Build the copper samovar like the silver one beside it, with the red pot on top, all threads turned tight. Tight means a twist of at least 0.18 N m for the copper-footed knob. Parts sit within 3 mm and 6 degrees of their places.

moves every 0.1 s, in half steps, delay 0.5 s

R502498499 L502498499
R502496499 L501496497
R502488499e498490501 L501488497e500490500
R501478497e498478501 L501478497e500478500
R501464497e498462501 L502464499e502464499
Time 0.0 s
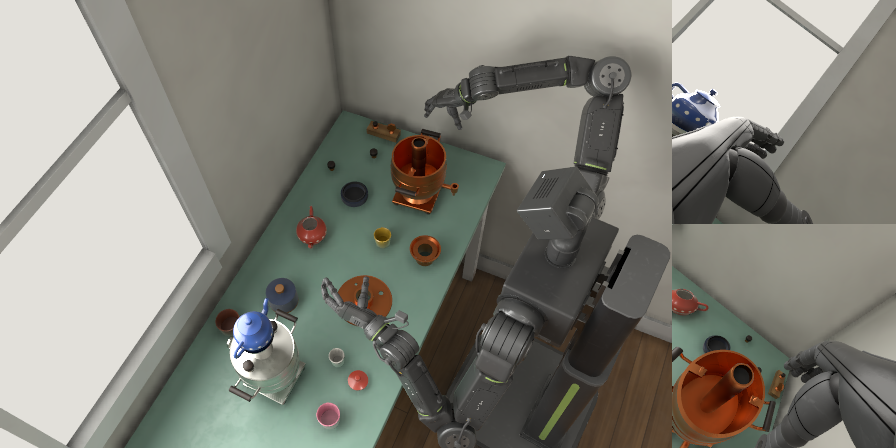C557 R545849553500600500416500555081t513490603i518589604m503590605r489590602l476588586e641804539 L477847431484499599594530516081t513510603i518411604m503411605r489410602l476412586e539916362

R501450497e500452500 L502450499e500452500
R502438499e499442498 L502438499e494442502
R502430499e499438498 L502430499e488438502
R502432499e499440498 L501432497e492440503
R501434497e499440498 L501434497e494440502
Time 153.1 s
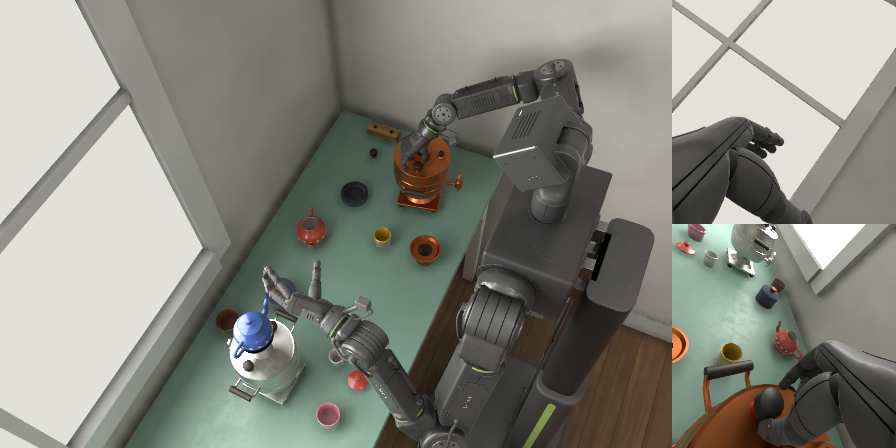C557 R525881541500600500408500461022t513515605i513562606m505537562r492534555l482533550e611807540 L456778404473499596592529526081t513510603i518411604m503410605r489410602l476412586e525847341

hold
Rt499502500
Rt499501500
hold
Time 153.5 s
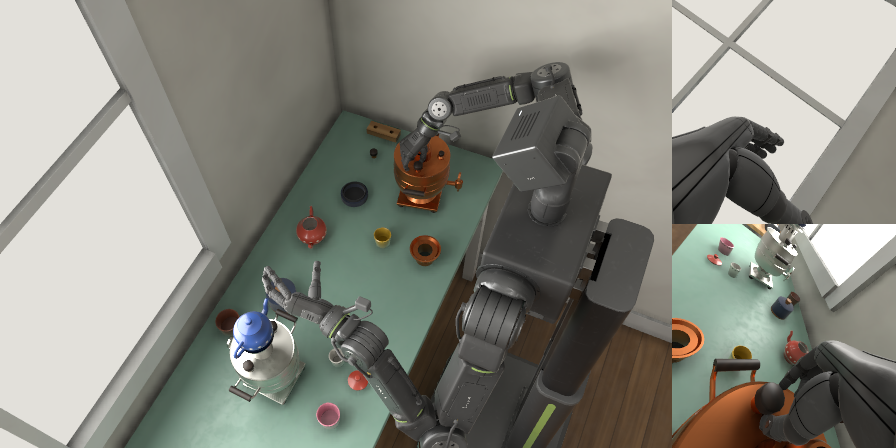C557 R525882542500600500415500447018t514519604i513562606m505537562r492534555l482533550e609809539 L456778404473499596592529526081t513510603i518411604m503410605r489410602l476412586e525847341

Rt498500500
hold
Rt498500500
Rt498501500i500499500
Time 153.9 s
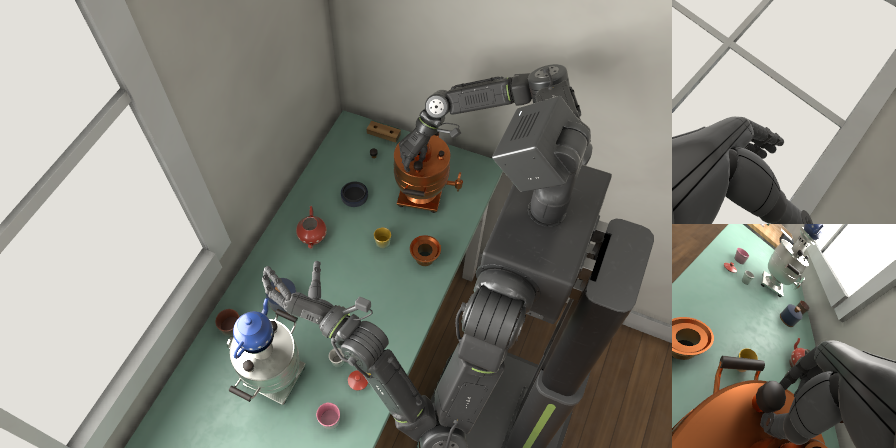C557 R525882542500600500419500441017t514520604i513562606m505537562r492534555l482533550e608810539 L456778404473499596592529526081t513510603i518411604m503410605r489410602l476412586e525847341

Rt499500500i500494500
hold
Ri500494500
Ri500494500
Ri500494500
Ri501494500
Ri501493500
Ri501494500
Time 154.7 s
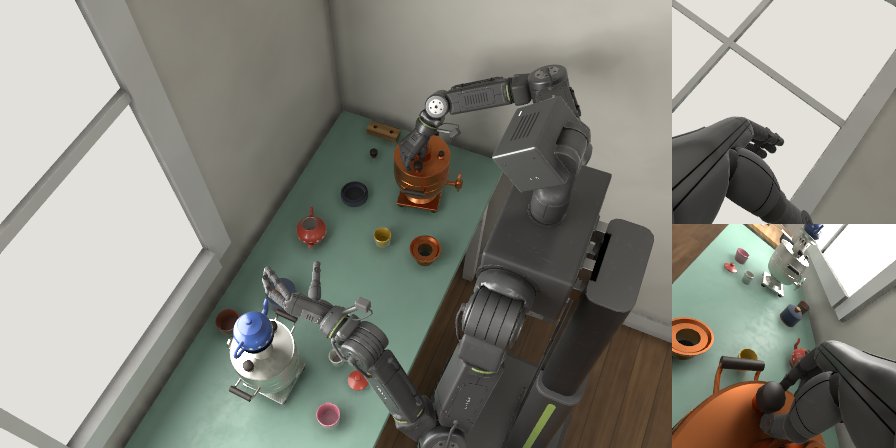C557 R525882542500600500419500441015t514519605i513557606m505537562r492534555l482533550e608810539 L456778403473499596592529526081t513510603i518411604m503410605r489410602l476412586e525847341

Ri501494500
Rt500512498i502489496
R502498499t502530489i505473484m500500498r500500498l500500498
Rt505541479i509463472m500500497
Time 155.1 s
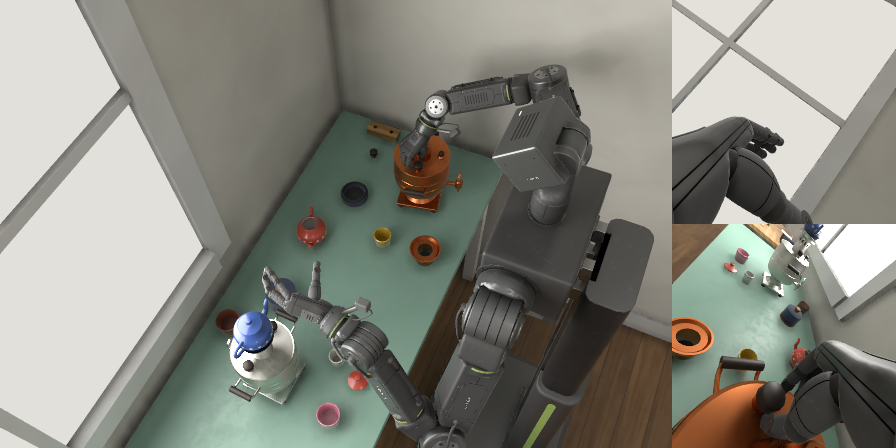C557 R525882542500600500419500441012t514519605i513551606m505537562r492534555l482533550e608810539 L456778403473499596592529526081t513510603i518411604m503410605r489410602l476412586e525847341

Rt507539477i509463469r500500497
Rm500500497l501500498
R509496495t509526483i508467471m500500497r500500498
R509500495t507515491i503485488r500500498l501500498
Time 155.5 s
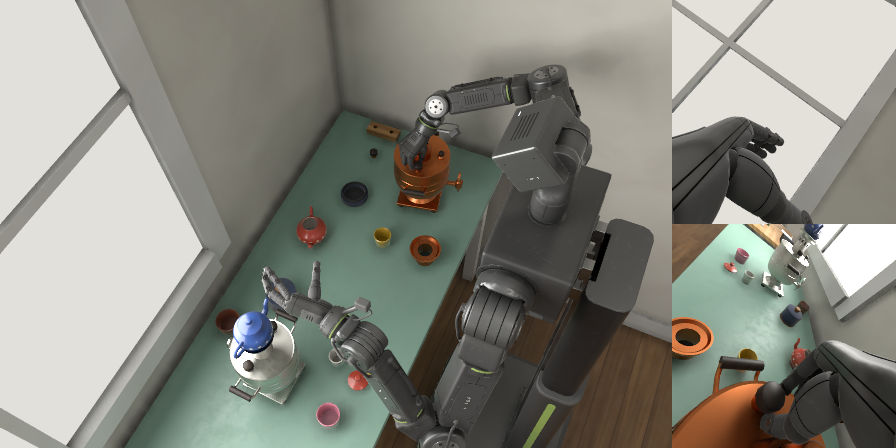C557 R525882542500600500419500442008t513521604i514546606m505537562r492534555l482533550e608810539 L456778403473499596592529526081t513510603i518411604m503410605r489410602l476412586e525847341

R506504494t507513493i502491494m500500498r500500498l500500498
Ri500497500m500500498r500500498
Rt505509495i501494495r500500498l500500498
R499500498i502492493m500500498r500501498
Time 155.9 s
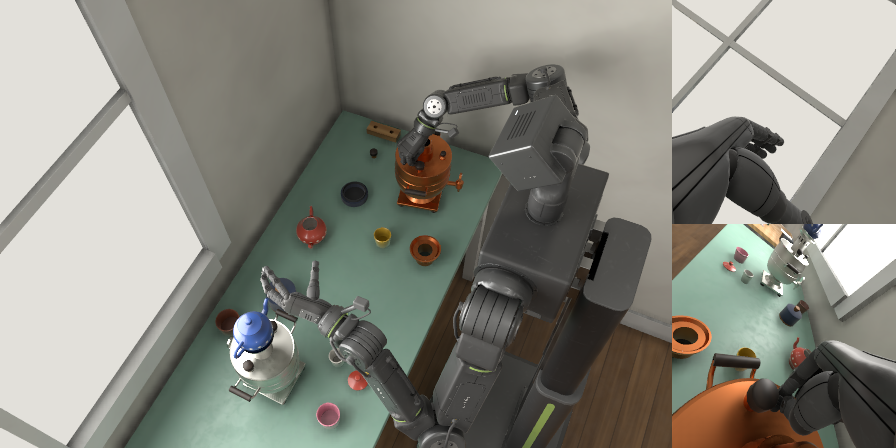C557 R524882542500600500419500441000t510549593i519521591m505538558r492533552l483533548e608810539 L456778404473499596592529526081t513510603i518411604m503410605r489410602l476412586e525847341

Rt504507496m500500498l500501498
hold
Rt504507495i502491491r500501499
Rl500501499
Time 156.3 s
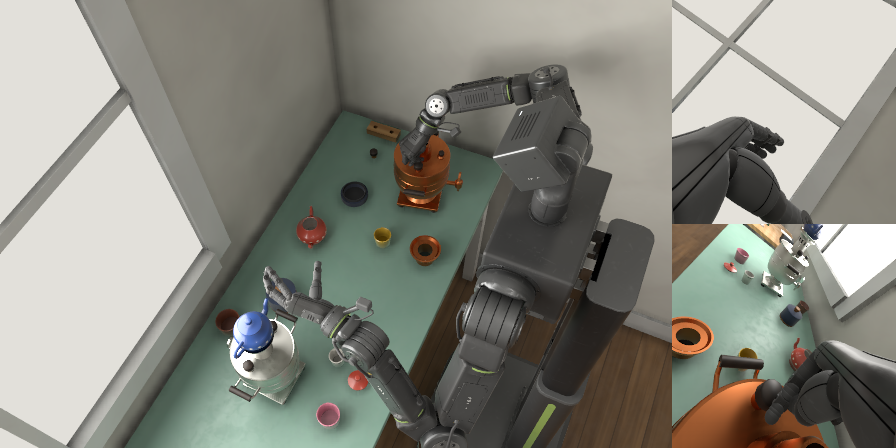C557 R525882542500600500419500442000t512553591i519517590m505540559r492533550l482533545e608810539 L457778403473499596592530526081t513510603i518411604m503410605r489410602l476412586e525847341

R499500498
R499488498r499501499
R499472498t504507496m500499498l500501500
R502462495500496500500
R506466494r500501500
R506480494500496500500t501470513i495524515m500495504r500498509l501498507
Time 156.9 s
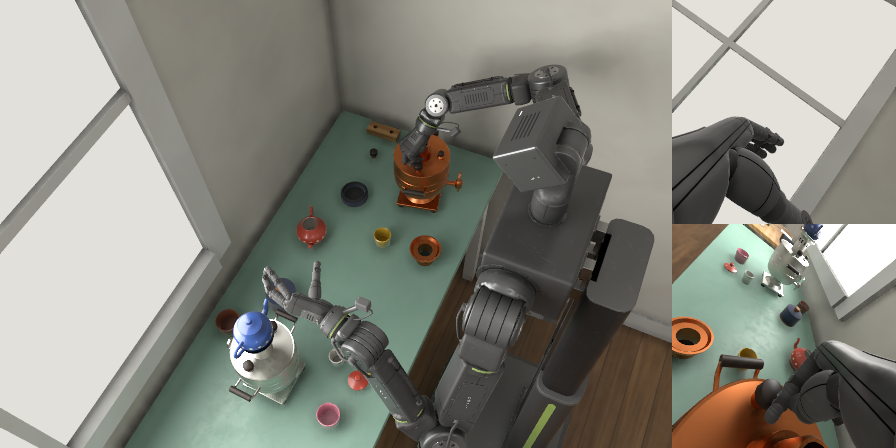C557 R525882542500600500419500441000t512554591i519517590m505541558r492535548l482534543e608810539 L456778404473499596592529526081t513510603i518411604m503410605r489410602l476412586e525847341

R505490496t501476512
Rt502479510m500496504
Rt503487504r500500502
Rt503490504i498514506
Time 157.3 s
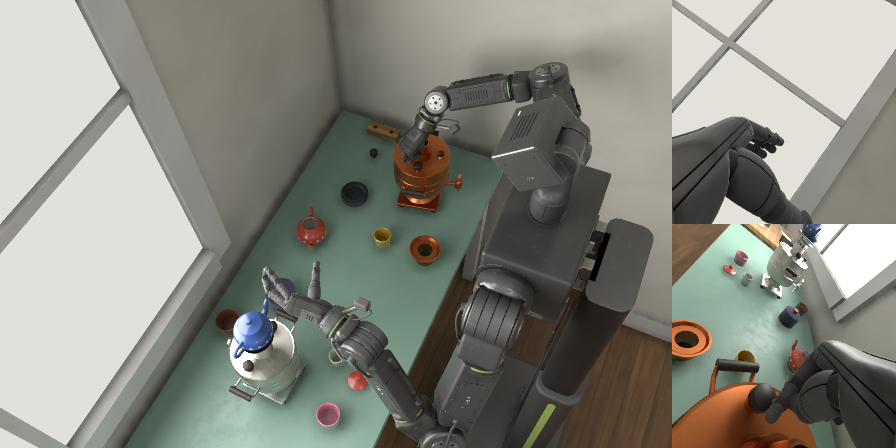C557 R525877542500600500420500440000t512554592i519518591m505542558r491536547l482535543e609808540 L456778404473499596592529526081t513510603i518411604m503410605r489410602l476412586e525847341

R504494494500496500500t504491504
R509486490500492500500t505495503
R513482489500490500500t505499502
R513480489501490502500t505500502i500507503
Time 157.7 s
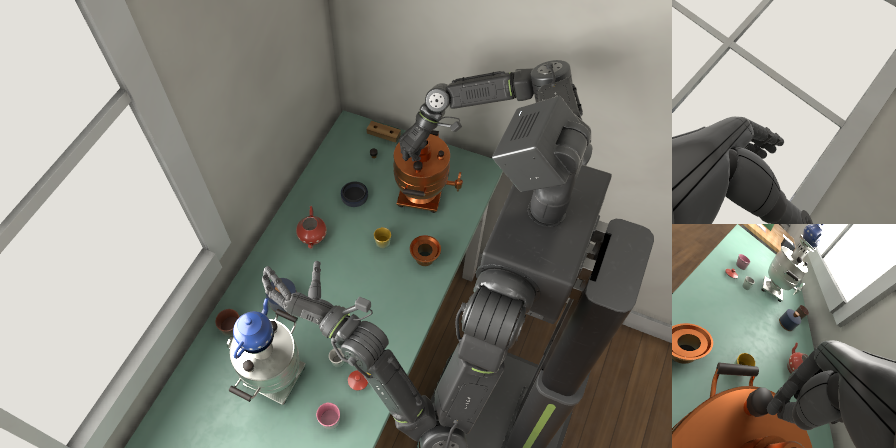C557 R525876542500600500420500440000t508540600i517529599m505536562r491534556l482533550e609807540 L456778404473499596592529526081t513510603i518411604m503410605r489410602l476412586e525847341

R510486492500492500500t504500501i499508503
R506490494t504499500i500503502m500500498r500500498l500500499
Rt504499500i501502501m500500497l500500498
Rr500500497
